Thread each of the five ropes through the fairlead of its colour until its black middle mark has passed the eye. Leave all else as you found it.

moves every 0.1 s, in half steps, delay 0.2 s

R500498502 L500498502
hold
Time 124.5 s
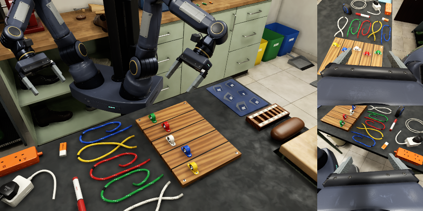C540 R389632439559567455445491417110e352566540 L509624431437564455442500581110e491564508

Re492502501
hold
Re486506501
R500500502
Re484506501
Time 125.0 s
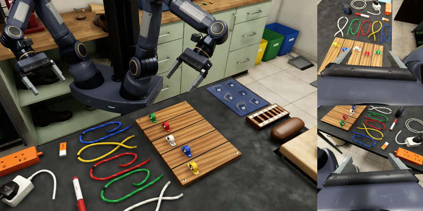C540 R389631439559567455445491417110e351567540 L509624431437564455442500581110e491563508

hold
Re482508502
Re480508500
Re480508500
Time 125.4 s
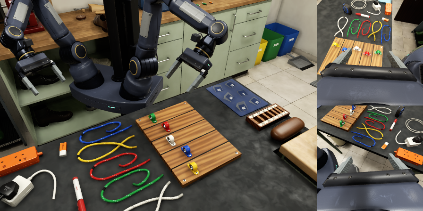C540 R389632439559567455445491417110e349568540 L509624431437564455442500581110e491563508

Re482508500
Re478512500
Re476512500
Re474514500
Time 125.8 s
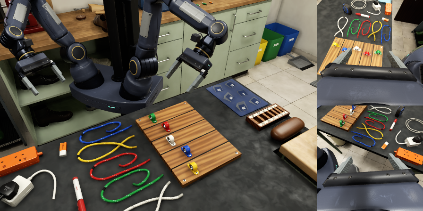C540 R389632439559567455445492417110e344570540 L509624431437564455442500581110e491563508

Re472516498
Re468518497
Re464520497
R502500504500502498500e472518498 L498500500500502496460
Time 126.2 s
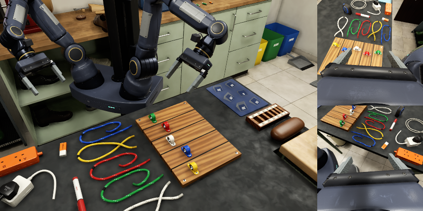C540 R389632439559567455445491417110e339572540 L509624431437564455442500581110e491564508

R505502508504508496500e493504507 L496504498497508484460
R509506513508516495500e515490515 L494506495495516468460
R512512519511524493500e534480523 L489510493494524454500
R514514523513530491500 L487510489493528444460
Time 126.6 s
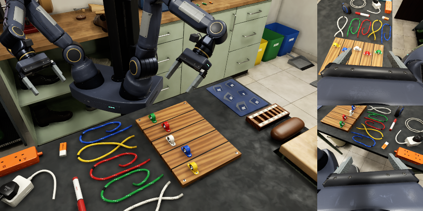C540 R390632440559566454443493418110e334575540 L508625430439566456443503582110e491563509

R514516523513532489500 L487510489493530440460
R516516523513532489500 L489510487491532437460
R516516525515532489500 L491510485491530437460
R516518525515532489500 L489508485491532437460
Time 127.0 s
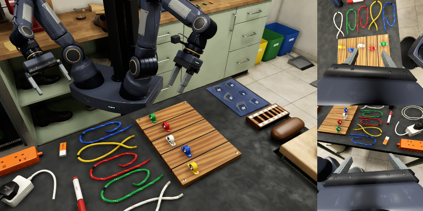C540 R392635444553567449428504431110e343570546 L506627428460584463466524591070e488564515

R516518525515532489500 L491506485493530436471
R514516525515532489500e589484527 L488506483493532438500
R514516525513532489500e583490527 L487506483493536444500
R514518525513532489500e576494526 L483508483496544452500
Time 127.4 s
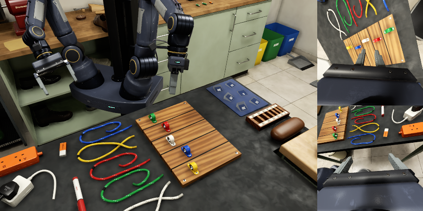C540 R395638448547569445416515448110e360565551 L504629425488592463498537593027e485564521

R514518525515532489500e580498523 L478510482503556464500
R516518525515532489500 L474512482510564473500
R516518525515532489500 L474514482512566479500
R516516527515532489500 L473514484510566479500
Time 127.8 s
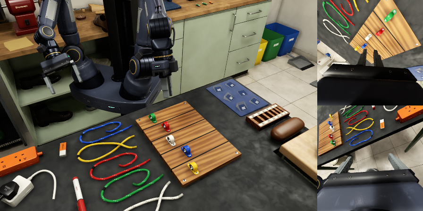C540 R399642453538571441408528474110e377564557 L500631421512590459544532584020e485564521

R514518527515532489500 L473516484510566479500
R514518527515532489500 L473516484512566479500
R514518527515532489500 L473516484512566477500
R514518527515532489500e594534522 L472518482510568477500
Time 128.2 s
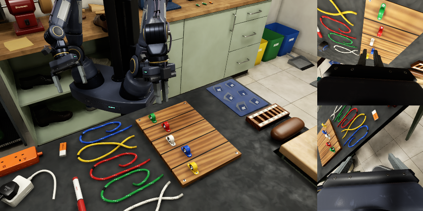C540 R402646459530575441407538500110e393566562 L494634417508592462582516555020e492565516

R514518525515532489500e602542517 L472520482508568477500
R512514521511526491500e587542513 L470520480506568477500
R507508513508516495500 L468522481504566480500
R503504506 L472518482502556482500
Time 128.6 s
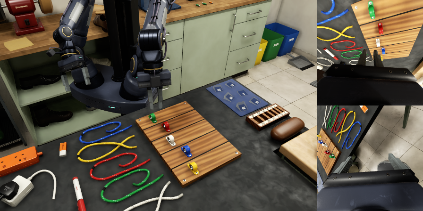C540 R405650463524578443413543522110e412573566 L490638414506594465599500516020e497565509

L485510491499532490500
R498500502
hold
hold
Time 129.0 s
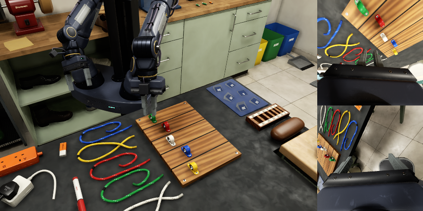C540 R407651465521580444417544533110e418576567 L484642410504594466595486473020e499565503

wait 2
L498498502
R498498502
hold
L498498500
hold
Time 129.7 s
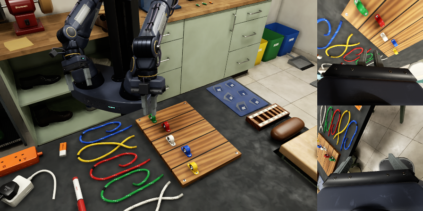C540 R406651466521580444417544533110e418576567 L484642410504594465595486472020e499565503

hold
L492502499502510500500
L485508493502524500500
L477514488504540500500
L471520484504554500500
L464524483504562500500
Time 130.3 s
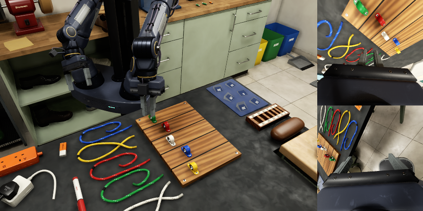C540 R406651466521580444417544533110e418576567 L483643409501594466593486465020e500566502

L464524483504564500500
L466522483504566498500
L467524485504568498500
L467528487504566500500
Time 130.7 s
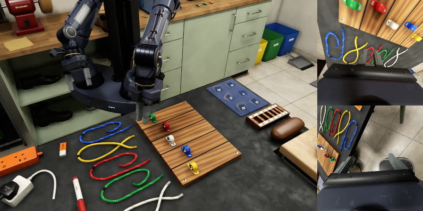C540 R406651466521580444417544533110e418576567 L477647406490595470574487434020e501567494

L467530485504564500500
L466536483504564500500
L464540483504566500500e514530425
L471538486504556500500
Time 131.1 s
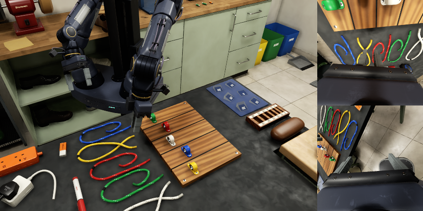C540 R406651466521580444417544533110e418576567 L470653402478596483530490405020e502569483

L477530490502544500500
R498500502 L486516495502528498500
L492506499500512498500
hold
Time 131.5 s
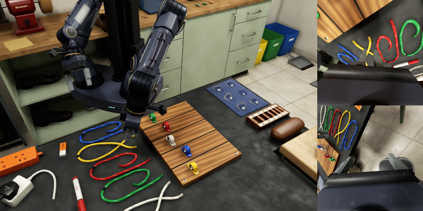C540 R406651465521580444417544533110e418576567 L464661399473596496490493401020e504575469

hold
L500498502500500500500
hold
hold
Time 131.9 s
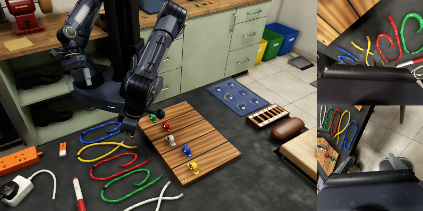C540 R406651465521580444417544533110e418576567 L463662398474597497484493401020e504576467

hold
L490506505500506502496
L483516508500510504500
L483526508501512506500
L486528505500510504500
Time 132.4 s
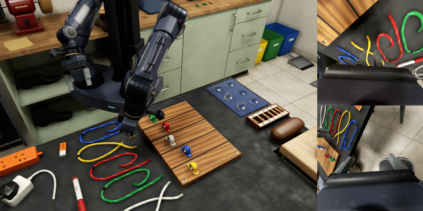C540 R406651465521580444417544533110e418576567 L462663399473596498482493402020e505576467

L492526503500506502500
L496522502
L498516502
L498512502
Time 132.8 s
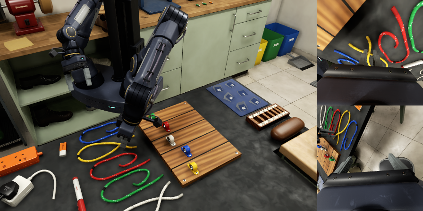C540 R406651465521580444417544533110e418576567 L459669399471596501476493403016e505578463

L498508502
hold
L500500502
hold
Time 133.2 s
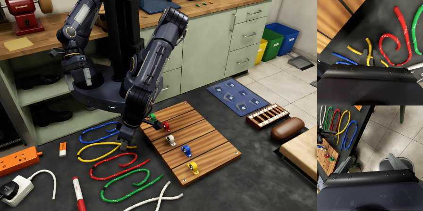C540 R406651465521580444417544533110e418576567 L459672399471596501476493403016e505579462

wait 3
L498502502
L498504502
L498506502
L498498502
hold
hold
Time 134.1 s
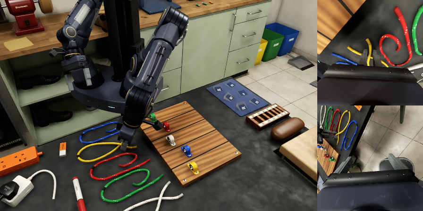C540 R406651466521580444417544533110e418576567 L459672399471596501476493403016e505579462

hold
hold
hold
L500498502500500500484
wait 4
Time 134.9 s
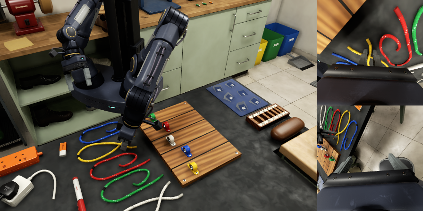C540 R406651465521580444417544533110e418576567 L459672399470596501476493403011e505579462

hold
L500490500
L502470498
L503446494
L507426491
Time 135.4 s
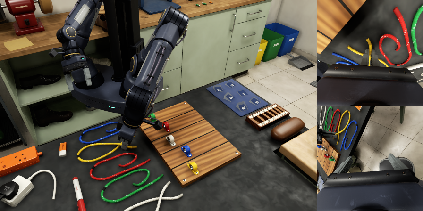C540 R406651465521580444417544533110e418576567 L460671399470596501476493403007e505579462

L511414487
L514414481
L522424472498494500500
L529446461496482500500
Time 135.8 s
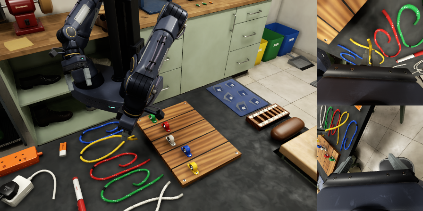C540 R406651465521580444417544533110e418576567 L462656396470596500476493403007e505577466

L536470453496472498500
L543486442494466499500
L549496436492462499500
L552498433492460499500
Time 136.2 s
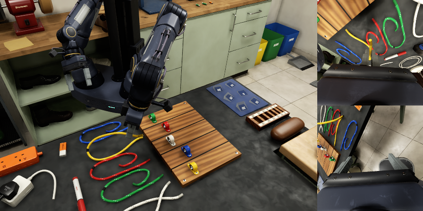C540 R406651465521580444417544533110e418576567 L468646387471596494490491401007e504576466

L551498435492462499500
L549498434492464499500
L549500438492464499500
L546502446492464499500
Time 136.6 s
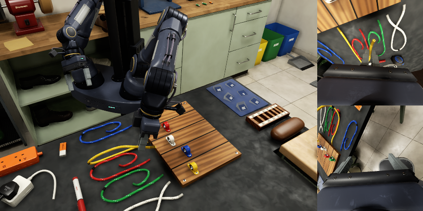C540 R406651465521580444417544533110e418576567 L479646373475595482518486403007e505579461

L546512456492468499500
L549532468494478501500
L555550481496488500500
L554564497
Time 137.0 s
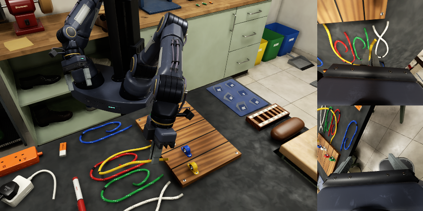C540 R406651465521580444417544533110e418576567 L488647363481594473538482409007e504582456

L549560512
L546540522
L538520523
L521506514
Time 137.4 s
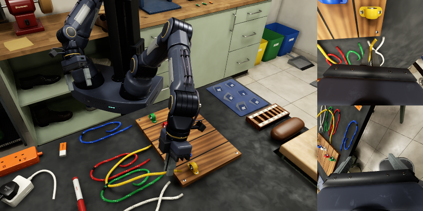C540 R406651465521580444417544533110e418576567 L500661361482594470543480412007e508586455

L506500505
L502498504
hold
hold
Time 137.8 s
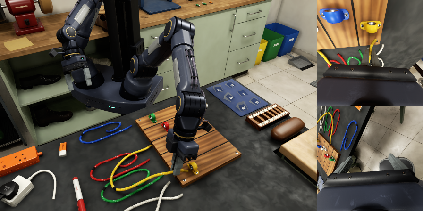C540 R406651465521580444417544533110e418576567 L504662364482594470543480412007e511586456

hold
hold
hold
L498496502
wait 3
L500502504502494496500
L502504504503486494500
L504508504507476489500
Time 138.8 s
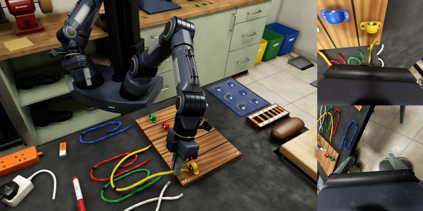C540 R406651465521580444417544533110e418576567 L504662364482594470543480412007e511586457

L508510505507470487500
L508512505507470487500
L508508505507474487500
L511504509505484492500
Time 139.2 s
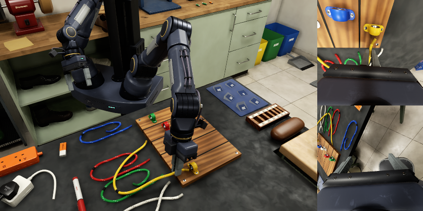C540 R406651465521580444417544533110e418576567 L506664364492596472555481418007e507585455

L517502513503494494500
L525500516502500496500
L527498514502502496500
L525496512
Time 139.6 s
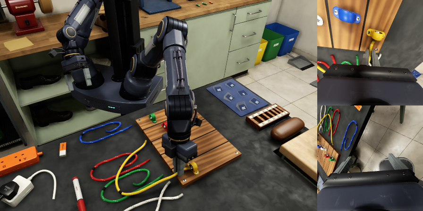C540 R406651465521580444417544533110e418576567 L508666366502597476563480425007e505584454

L525496510502502496500
L517498507502500498500
L508498503
hold
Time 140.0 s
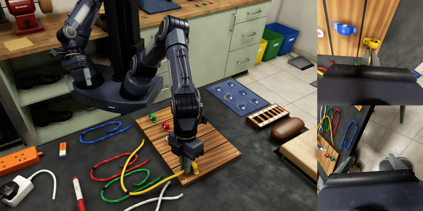C540 R406651465521580444417544533110e418576567 L514666368504597477562479424007e506584456

hold
hold
L500496502500500500536
hold
hold
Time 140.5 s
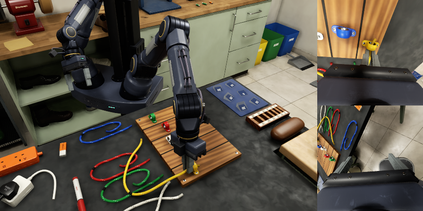C540 R406651465521580444417544533110e418576567 L515666368504597477562480424007e506584455

L498498502
hold
hold
hold
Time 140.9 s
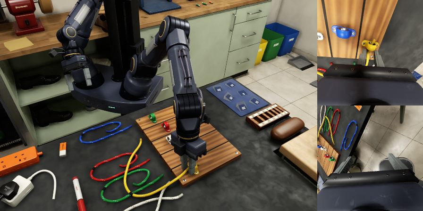C540 R406651465521580444417544533110e418576567 L515666368504597478562480424030e506584455

hold
L503496508502504500500
L513490515506510501500
L526490520510514505500
L536494523513516507500
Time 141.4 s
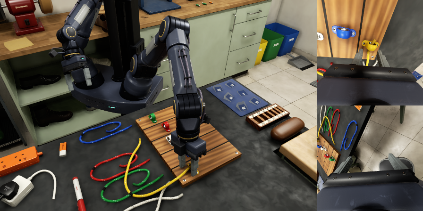C540 R406651465521580444417544533110e418576567 L516666368504597478561480423043e506584455

L534504521513516507500
L525510516508514505500
L517512511506510503500
L506508505
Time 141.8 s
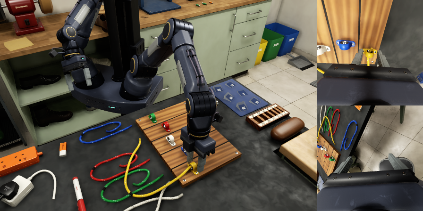C540 R406651465521580444417544533110e418576567 L522665372498599486553489416043e510586455

L500504502
hold
hold
hold
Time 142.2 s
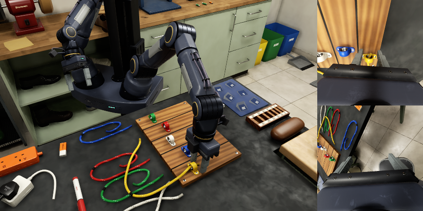C540 R406651465521580444417544533110e418576567 L524667373496599489549492413043e511588454

L500500502500500500460
L500500502500500500460
L500500502500500500460
L500498502500500498464
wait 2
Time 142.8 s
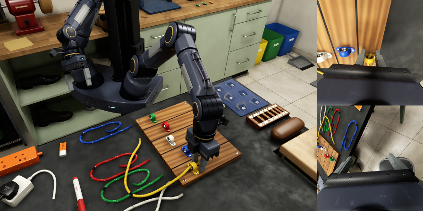C540 R406651465521580444417544533110e418576567 L524668373495599489549493413021e512588454

L498498502
hold
L507496507
L523492516498500498500
L547490528497500494500
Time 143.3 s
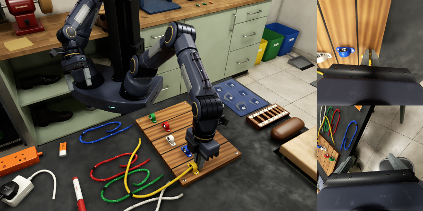C540 R406651465521580444417544533110e418576567 L524668373496599489549493413006e511588454

L564490541497498492500
L574492546495498488500
L582492549493498487500
L582494549493500485500
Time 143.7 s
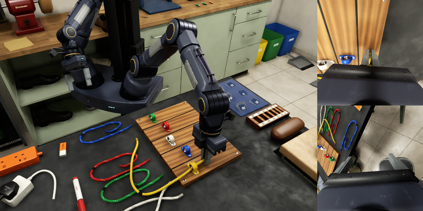C540 R406651465521580444417544533110e418576567 L533666378499599488549490414006e513586458

L582494549495500484500
L585494551495498484500
L585494551495498484500
L583496551495498484500
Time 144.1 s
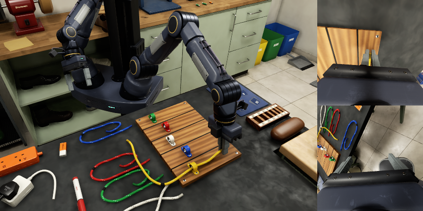C540 R406651465521580444417544533110e418576567 L550666388510598483548481414006e515582466

L580498547493500487500
L576502546495500488500
L572506542495498490500
L561508537497498492500
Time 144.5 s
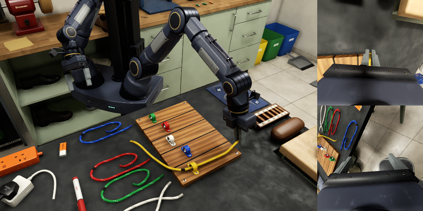C540 R406651465521580444417544533110e418576567 L567665398520596479547472416006e516580471

L549508532497500494500
L534504521
L517502511
L504500504500500498500
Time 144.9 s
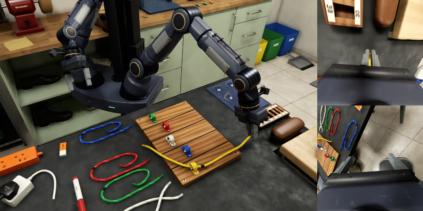C540 R406651466521580444417544533110e418576567 L581667406525594477545468417006e519581473

hold
hold
hold
L498498500500500500514
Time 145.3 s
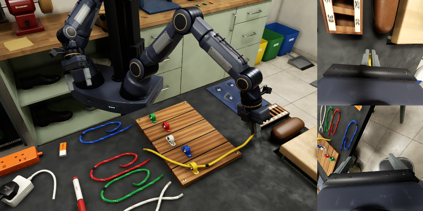C540 R406651466521580444417544533110e418576567 L583668407526594477545467417006e519581474

hold
hold
hold
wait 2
L496486502
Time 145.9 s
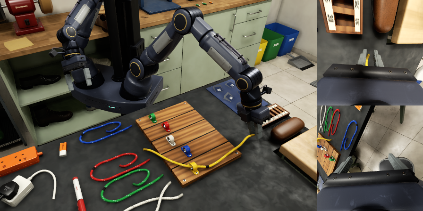C540 R406651466521580444417544533110e418576567 L583668407526594477545467417020e519581473

L492466501
L484444497
L469426493
L447430487500500504500
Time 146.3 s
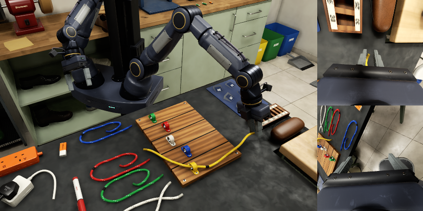C540 R406651466521580444417544533110e418576567 L582663407526594477545467417020e519580474

L420452481501500510500
L399476474499500514500
L395492473499498514500
L391496473499498516500
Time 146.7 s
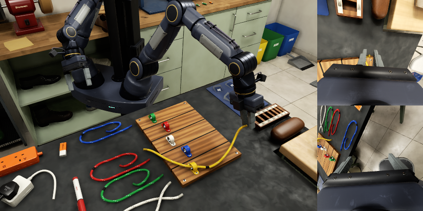C540 R406651466521580444417544533110e418576567 L572652404523595477546469417020e513575478

L393498475501500514500
L391498473501500514500
L389498471499500514500
L389496473499500516500
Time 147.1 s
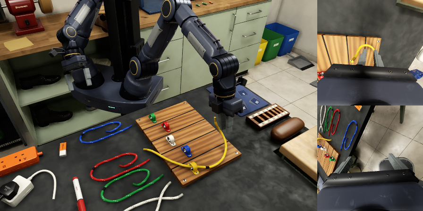C540 R406651466521580444417544533110e418576567 L550651398513596477549473417020e509573479

L391496473499500516500
L391496473499500514500
L389498473499500514500e501504488
L393498475501500514500
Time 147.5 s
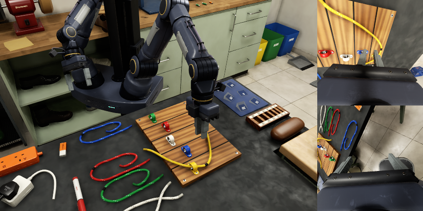C540 R406651466521580444417544533110e418576567 L525651391502597477553479417020e507572479

L395498473501500514500
L391500471499500516500
L389506473498500518500
L398522477499500516500
